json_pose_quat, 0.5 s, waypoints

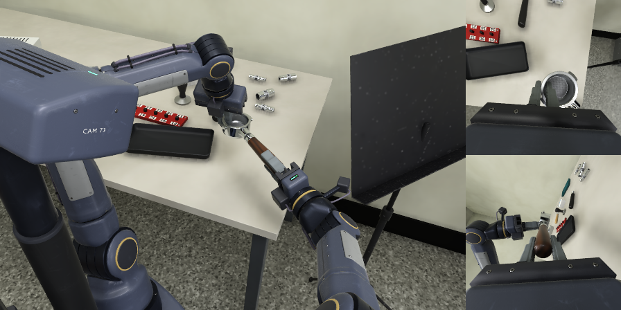R 428 121 183, 9 100 0, 32 -3 -95, 29. L 426 295 189, 29 22 -93, 61 -79 1, 9. Base. Camera -17 -347 761, 45 60 -66, 83 -56 4
{"right": {"position": [0.428, 0.121, 0.183], "rotation": [0.691, -0.702, -0.083, -0.149], "gripper": 0.029}, "left": {"position": [0.426, 0.295, 0.189], "rotation": [0.056, -0.930, -0.317, -0.177], "gripper": 0.009}, "base": [0.000, 0.000, 0.000]}

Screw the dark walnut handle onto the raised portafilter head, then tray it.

{"right": {"position": [0.429, 0.121, 0.184], "rotation": [0.702, -0.689, 0.156, 0.091], "gripper": 0.040}, "left": {"position": [0.425, 0.294, 0.190], "rotation": [0.056, -0.930, -0.318, -0.178], "gripper": 0.000}}
